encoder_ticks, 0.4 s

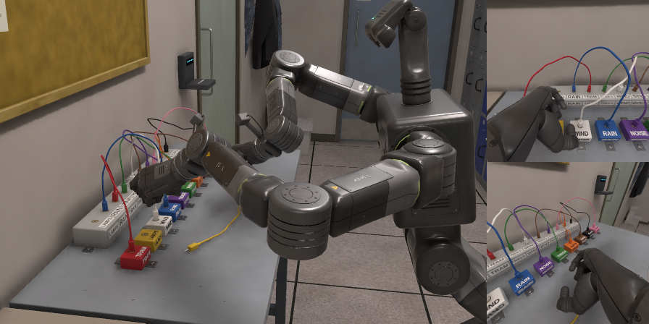R joints 119 10 -109 114 -118 104 -1, 506 -31 911, 56 19 -81, 40 -91 6, 20, tips 17 22 107, 17 71 108, 6 43 74, -10 41 66, -21 39 60. L joints 95 49 -82 104 55 -55 91, 622 140 926, 21 -54 -81, -96 -29 -5, 20, tips 17 -23 107, 17 -71 107, 6 -44 74, -10 -40 66, -22 -39 59. Torso joints 184. Base. Camera 260 1175 1376, 15 -94 -32, -99 -16 1
3398,2165,813,3348,709,3235,2032,20,17,22,107,17,71,108,6,43,74,-10,41,66,-21,39,60,3131,2610,1120,3228,2679,1428,3088,20,17,-23,107,17,-71,107,6,-44,74,-10,-40,66,-22,-39,59,184,0,0,2048

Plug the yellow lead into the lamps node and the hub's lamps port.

3470,2196,773,3408,778,3209,1862,20,17,22,107,16,71,108,6,43,73,-10,41,66,-22,39,59,3189,2615,1080,3304,2673,1325,2988,19,16,-23,107,17,-71,107,6,-44,74,-10,-40,66,-21,-39,59,184,0,0,2048
